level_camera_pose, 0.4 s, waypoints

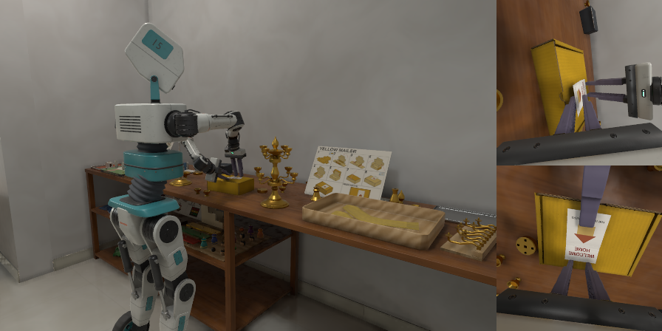R -60 395 1933, 14 97 20, -83 0 56, 30. L -123 387 1837, 49 42 77, 24 -91 35, 16. Base. Camera 483, 0 17 99, 100 0 0
R485599733514597520417500556030 L469597709549542577524409535016 B500500500

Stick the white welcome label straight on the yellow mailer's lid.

L468596708548542577524409535016
